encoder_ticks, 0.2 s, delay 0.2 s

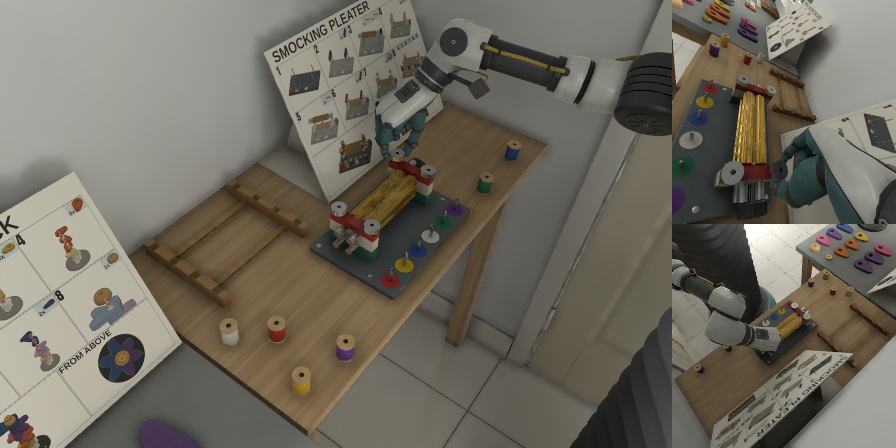R joints 25 39 66 62 -70 -49, 508 -479 98, 0 0 -100, 87 50 0, 12, tips 16 27 124, 16 64 125, 7 45 69, -10 42 62, -22 40 55. Torso joints 408. Base. Camera 536 402 789, 6 -70 -71, -99 -12 3
2338,2494,2794,2755,1255,1490,12,16,27,124,16,64,125,7,45,69,-10,42,62,-22,40,55,408,0,0,2048

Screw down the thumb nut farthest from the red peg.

2338,2493,2794,2754,1254,1492,16,5,25,124,26,65,125,7,45,69,-10,42,62,-21,41,55,408,0,0,2048
